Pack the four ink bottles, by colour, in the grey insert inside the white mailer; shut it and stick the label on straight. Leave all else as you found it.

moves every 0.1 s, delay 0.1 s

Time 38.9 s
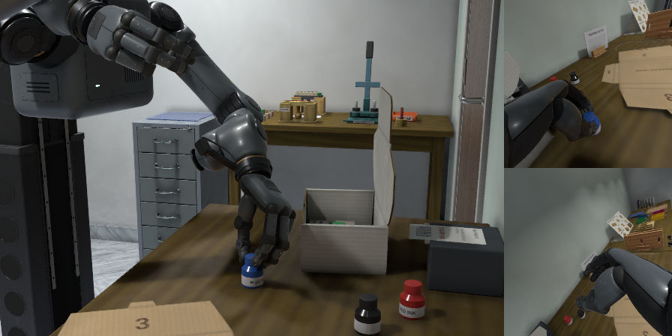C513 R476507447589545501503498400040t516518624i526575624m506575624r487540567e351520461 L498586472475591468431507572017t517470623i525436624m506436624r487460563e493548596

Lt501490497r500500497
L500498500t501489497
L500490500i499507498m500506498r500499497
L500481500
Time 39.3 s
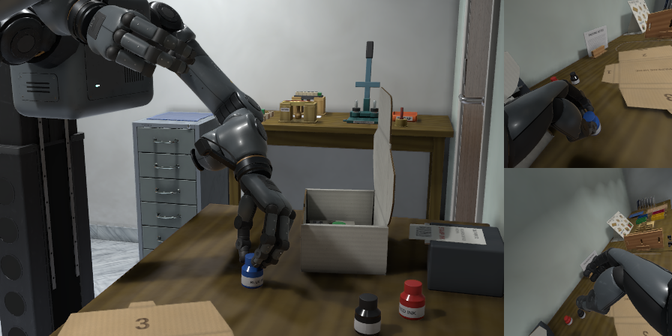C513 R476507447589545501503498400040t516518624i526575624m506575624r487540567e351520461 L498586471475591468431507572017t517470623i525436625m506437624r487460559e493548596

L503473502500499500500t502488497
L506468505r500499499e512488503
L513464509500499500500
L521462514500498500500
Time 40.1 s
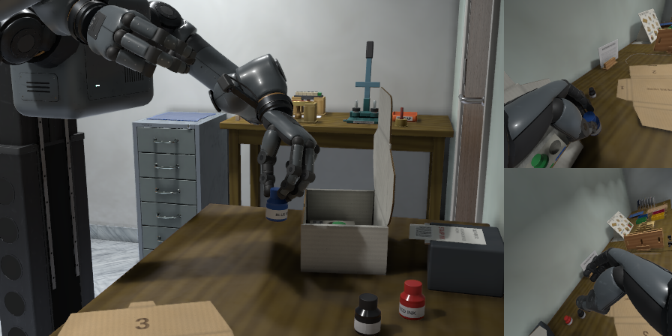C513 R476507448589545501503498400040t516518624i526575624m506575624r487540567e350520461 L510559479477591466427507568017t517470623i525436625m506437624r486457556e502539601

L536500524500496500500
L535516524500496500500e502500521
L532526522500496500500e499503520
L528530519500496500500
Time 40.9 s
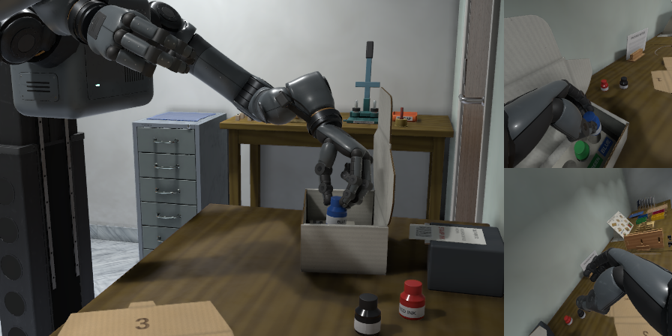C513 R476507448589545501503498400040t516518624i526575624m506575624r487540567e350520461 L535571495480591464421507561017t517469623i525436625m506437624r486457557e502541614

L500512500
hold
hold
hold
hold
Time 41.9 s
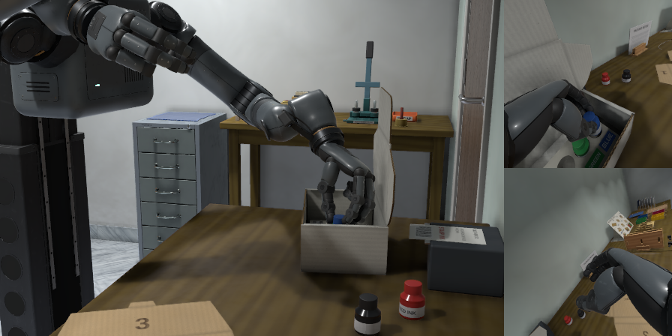C513 R476507447589545501503498400040t516518624i526575624m506575624r487540567e350520461 L536579496480591464421507561017t517469623i525436625m506437624r486457557e501543614

L500505501
L500506500
L500506500
L500506501
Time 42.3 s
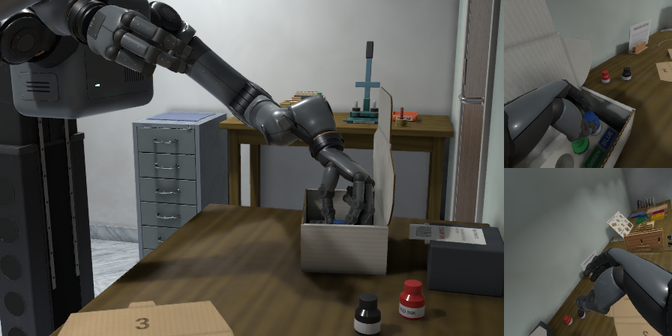C513 R476507447589545501503498400040t516518624i526575624m506575624r487540567e350520461 L536581496480591464421507561017t517469623i525436625m506437624r486457557e500544615

L500505501
L500505500
L500505500
L500506500
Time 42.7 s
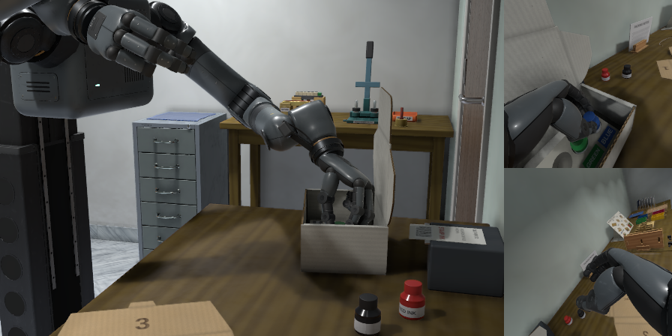C513 R476507448589545501503498400040t516518624i526575624m506575624r487540567e350520461 L536584496480591464421507561017t517469623i525436625m506437624r486457557e499545615

L500505500
hold
hold
L501502500t501491498i500506499m500504499
Lt500498500i500501500m500501500
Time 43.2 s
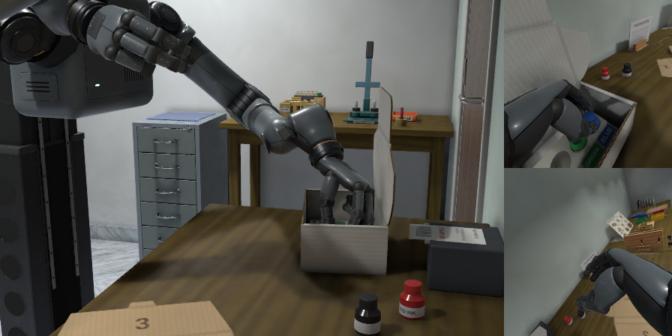C513 R476507448589545501503498400040t516518624i526575624m506575624r487540567e350520461 L536585496480591464421507561017t517470623i525436625m506437624r486457557e499545614

Lt500501500i500499500m500499500
Lt500501500i500498500m500498500
Lt500501500i500498500m500498500
L499498500t500502500i500498500m500497500
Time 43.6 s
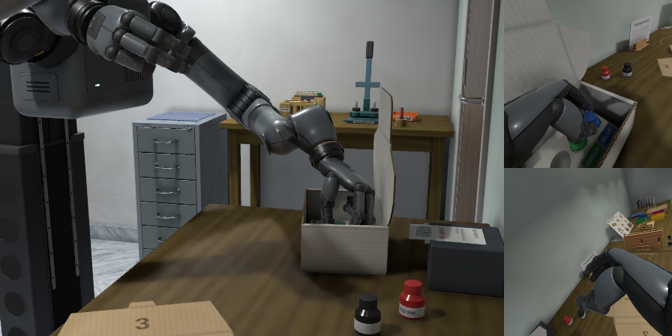C513 R476507447589545501503498400040t516518624i526575624m506575624r487540567e350520461 L536585496480591464421507561021t517472624i525434625m506435624r486457557e499545614

L499490500t500504500i500496500m500496500
L499480500m500496500r500501502e507492503
L495469501r500501505
L491461503500500499500m500498500r500502506
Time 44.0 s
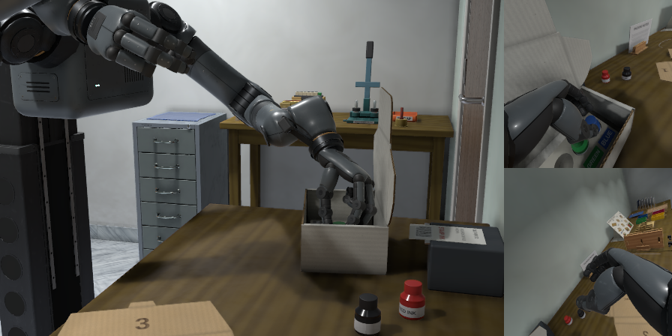C513 R476507447589545501503498400040t516518624i526575624m506575624r487540567e350520461 L536579496480591464421507561028t517475624i526430625m506431624r487458558e500544615

L490455509498500497500t500501500r500502506
L491453515497500496500t500502500i500499500m500498500r500501505
L492453521496500494500i500498500
L494453525495500493500t500502500m500498500r500500502e502490528
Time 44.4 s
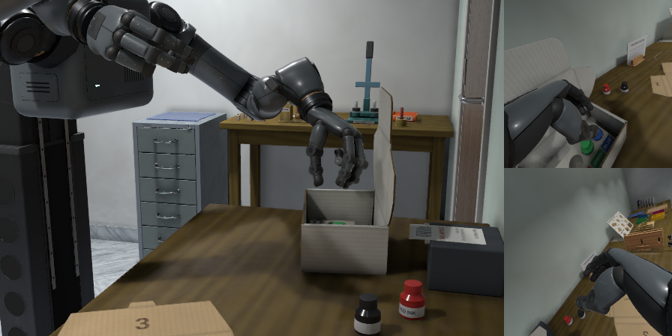C513 R476507447589545501503498400040t516518624i526575624m506575624r487540567e351520461 L532560501485591460421513560031t517477624i526429625m506429624r487460565e502541620

L495453527494500492500t500502500e501489529
L495453527494501492500t500502500i500498499m500498500e500489528
L497455528494501492500t500502500e498488529
L502456530494501492500t500502500i500498500m500498500
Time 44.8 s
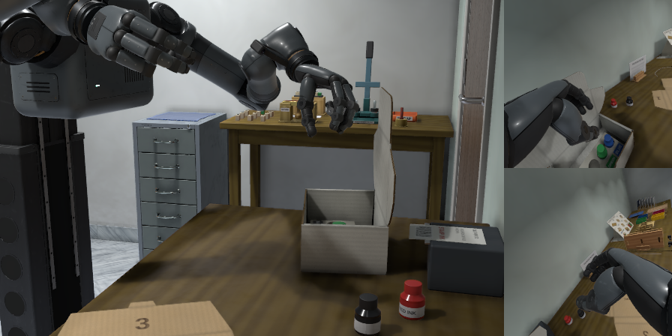C513 R476507448589545501503498400040t516518624i526575624m506575624r487540567e350520461 L530539512496588452424528558035t517479623i526427625m506427624r487460566e503536632

L508459533494502492500t500502500
L515465537494503492500
L523473539495504493500
L530480539495505494500
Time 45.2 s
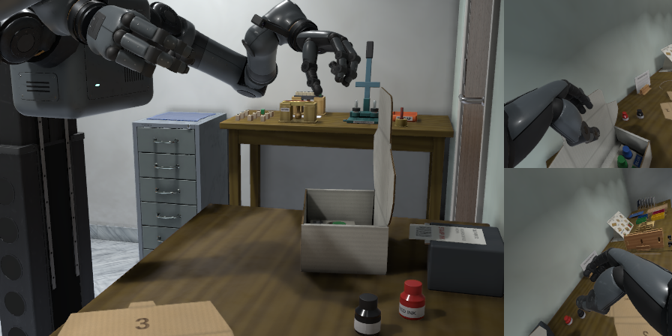C513 R476507447589545501503498400040t516518624i526575624m506575624r487540567e350520461 L536522527505583444430543557039t517481623i526426625m506425625r487460567e500530647

L534487538496505494500
L535492535497505494500
L529494528497504495500
L520495521498503497500
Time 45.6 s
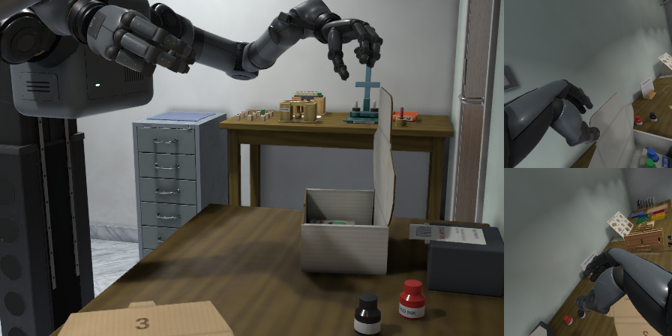C513 R476507448589545501503498400040t516518624i526575624m506575624r487540567e350520461 L550516543508579439439552560039t517481623i526426625m506425625r487460567e494520662

L510497511
hold
L501500500
hold
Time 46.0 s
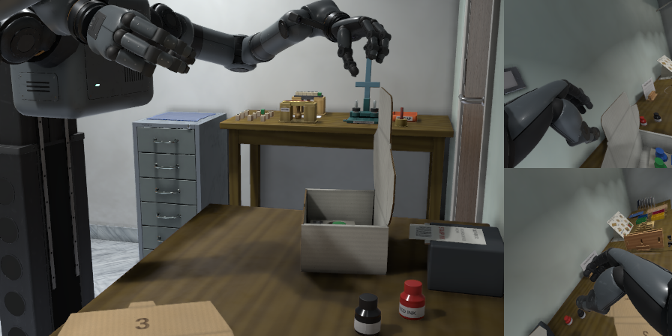C513 R476507448589545501503498400040t516518624i526575624m506575624r487540567e350520461 L554515546508578438441554561039t517481623i526426625m506425625r487460567e493515666

hold
hold
R501500501501500499500
R502500503505499498500
R504500507509497496500
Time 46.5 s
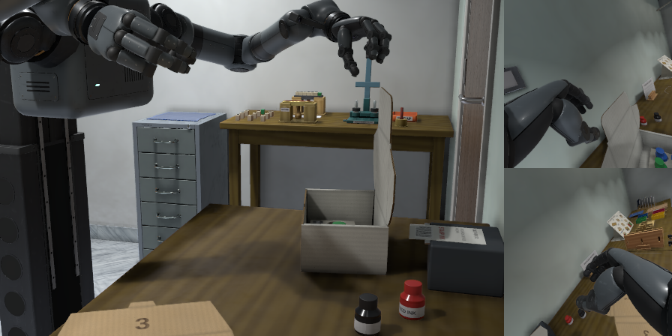C513 R476507448590544502503499400040t516518624i526575624m506575624r487540567e351520461 L554515546508578438441554561039t517481623i526426625m506425625r487460567e493515666

R507499510514496493500e502506501
R509497513519495490500e503508501
R511494515524494487500e504511502
R512490517530493485500e505513502
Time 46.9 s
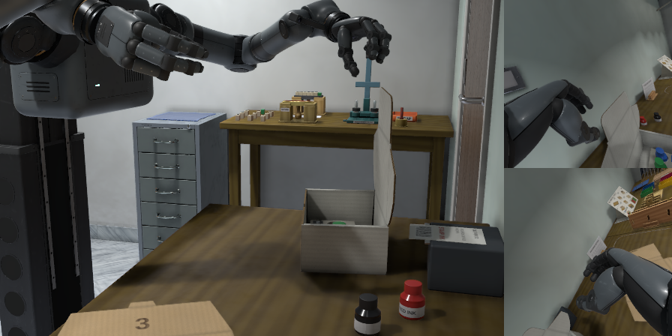C513 R480506453594530518511522403040t516518624i526575624m506575624r487540567e352523462 L554516546508578438441554561039t517481623i526426625m506425625r487460567e493515666

R512484516535493483500e507515502
R511479514539492481500e508517503
R509473510544492479500e509518504
R507467504549493478500e511519504
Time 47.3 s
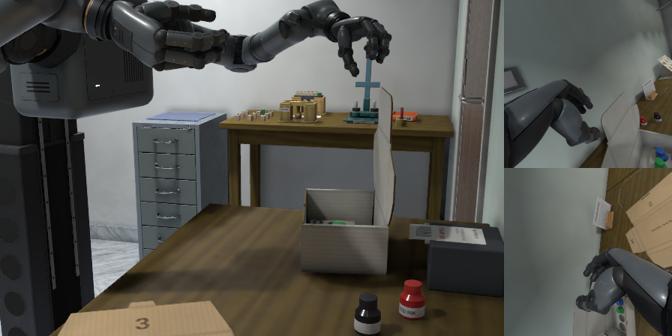C513 R485497460593488534534563430040t516518624i526575624m506575624r487540567e355529462 L554516546508578438441554561039t517481623i526426625m506425625r487460567e493515666

R505464494553493478500e514520504
R502464483557493477500e516521505
R500467470561493477500e517522506
R500474458564493478500e520522506
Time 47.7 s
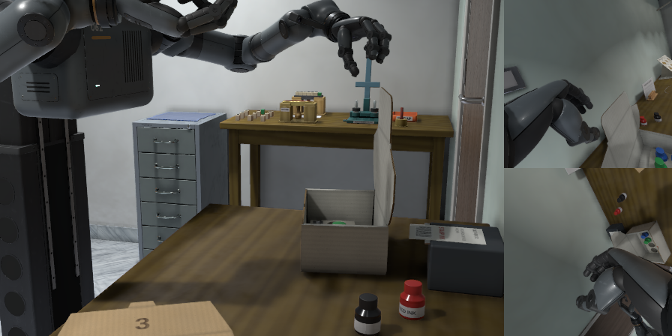C513 R486479455576435509565576498040t516518624i526575624m506575624r487540567e361537464 L554516546508578438441554560039t517481623i526426625m506425625r487460567e493515666

R501485448566493479500e522522507
R504499441568493480500e523521507
R508516438569493481500e524520508
R514533439568493483500e524519508
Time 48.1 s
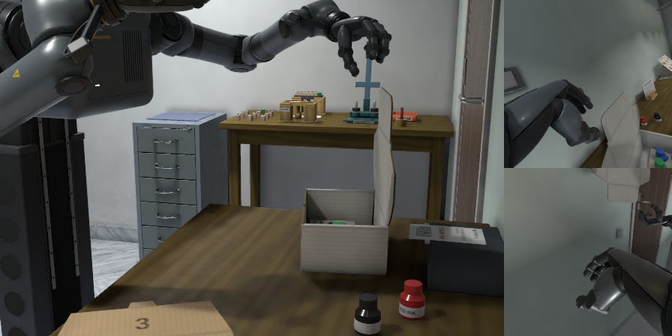C513 R486475429555437445579517559040t516518624i526575624m506575624r487540567e370546466 L554515546508578438441554560039t517481623i526426625m506425625r487460567e493515666

R520549446568493486500
R526562456567493488500
R531570470565493490500
R536575484562493493500
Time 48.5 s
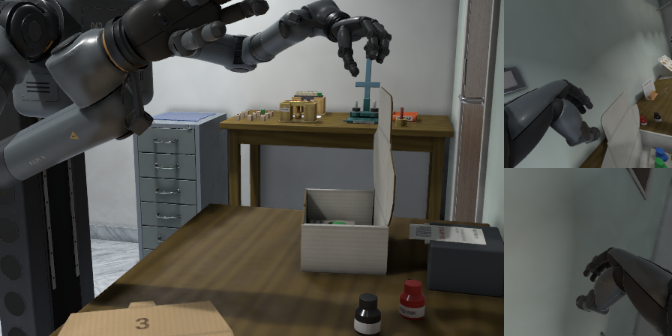C513 R495501405555501416567439543040t516518624i526575624m506575624r487540567e381554469 L554516546508578438441554561039t517481623i526426625m506425625r487460567e493515666

R537576498558494496500
R537574511555494498500
R536569522550494500500
R533562530545495502500
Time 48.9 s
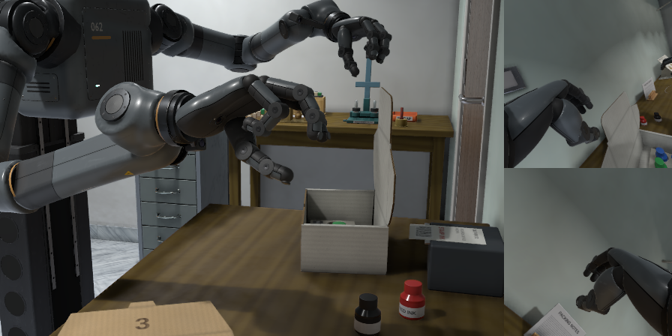C513 R512536407565558450559421484040t516518624i526575624m506575624r487540567e391558472 L554516546508578438441554561039t517481623i526426625m506425625r487460567e493515666

R529554534540495504500
R524544535534496504500
R519535533528496504500
R515527529522497504500 L499500500
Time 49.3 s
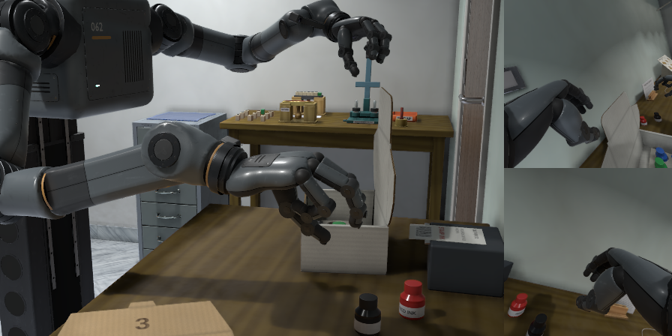C513 R524559423564576495563443448040t516518624i526575624m506575624r487540567e399560475 L554516546508578438441554560039t517481623i526426625m506425625r487460567e493515666

R511519523517497503500
R507512516511498502500
R503506508505499501500
hold
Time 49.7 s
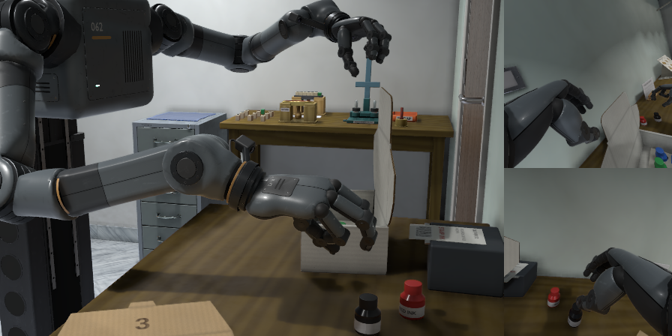C513 R529567433562577514567458439040t516518624i526575624m506575624r487540567e403560476 L554516546508578438441554560039t517481623i526426625m506425625r487460567e493515666

hold
hold
hold
R501499498501499504500
R503498497502497508500
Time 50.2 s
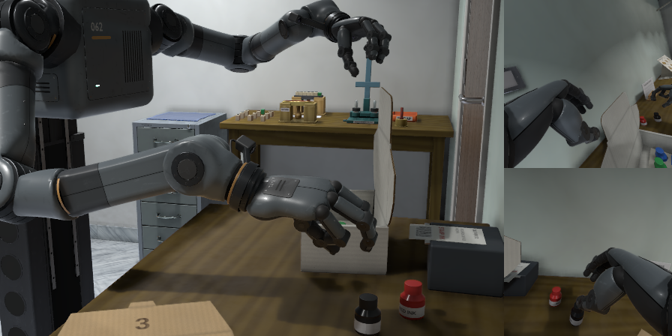C513 R529567433561578515568459439040t516518624i526575624m506575624r487540567e403561476 L554516546508578438441554561039t517481623i526426625m506425625r487460567e493515666

R506499495503495512500
R507504493504494515500
R507512493505493516500
R506520493504493515500
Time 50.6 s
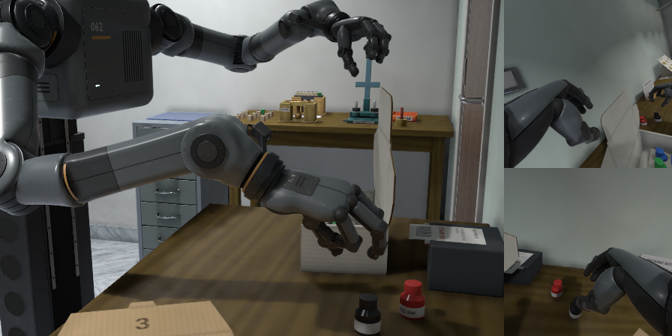C513 R531568431544587524579476443040t516518624i526575624m506575624r487540567e408554468 L554516546508578438441554560039t517481623i526426625m506425625r487460567e493515666

R505521494503495512500
R504516496503497509500 L500500500
R501508498
R500502500
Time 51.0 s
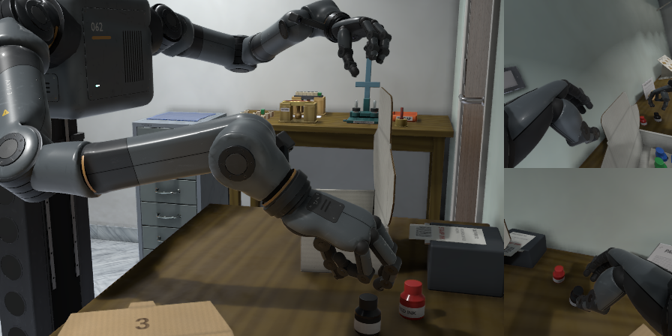C513 R533576429527591532585493448040t516518624i526575624m506575624r487540567e417547463 L554516546508578438441554560039t517481623i526426625m506425625r487460567e493515666

R499500500499500500500
hold
R501501500t500501500i500499500m500499500
R503508501
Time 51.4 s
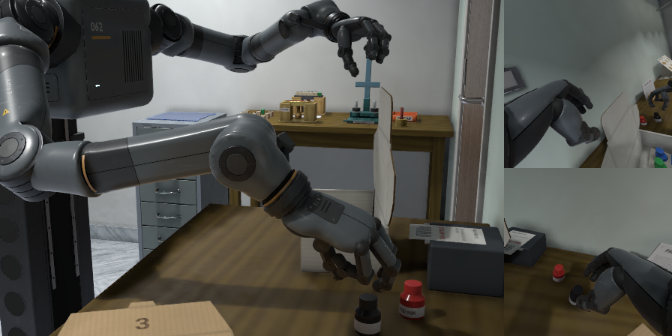C513 R532577429527591531585493448040t516518624i526575624m506575624r487540567e417547463 L554516546508578438441554560039t517481623i526426625m506425625r487460567e493515666

R505513502t500502500i500498500m500498500
R506515503t501504500i500499500m500499500
R505514504t501508499i500498500m500497500r500500498
R504513504t500501500i500501500m500500501r500500501
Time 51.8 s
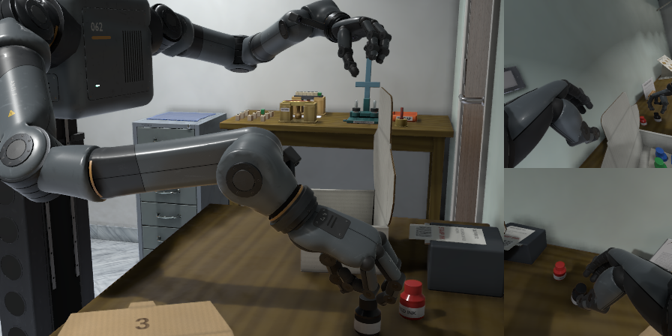C513 R534582430526591531585493448035t517521624i526573624m506573624r487540567e419547465 L554516546508578438441554561039t517481623i526426625m506425625r487460567e493515666

R503512504t500505499i500497500m500497500r500500499
R502507503t500498500i500498500m500499500r500500501
hold
hold
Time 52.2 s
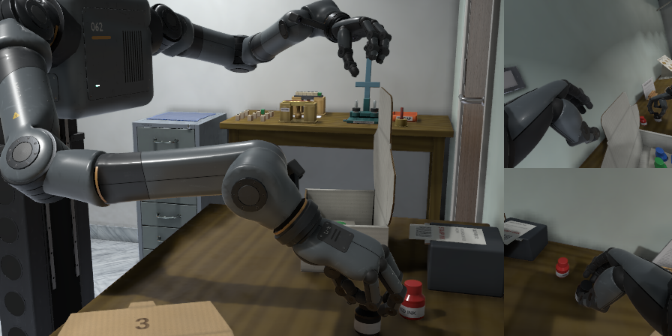C513 R536586432526591531585493448031t517524623i526571624m506571625r487540567e420548466 L554516546508578438441554561039t517481623i526426625m506425625r487460567e493515666

Rt500501500i500498500m500497500
Rt500503500i500496500m500495500
Rt500504500m500495500
Ri500496500m500495500
Rt500503500i500496500m500495500
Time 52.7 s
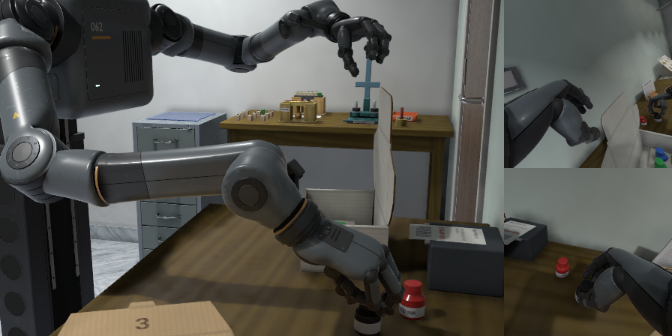C513 R536586432527591531585493448025t517526623i525568624m506567625r487540567e420548466 L554516546508578438441554561039t517481623i526426625m506425625r487460567e493515666

Rt500503500i500496500m500495500
Rt500503500i500496500m500495500
Rt500498500i500498500m500500499
Rt500505499m500498499r500500499
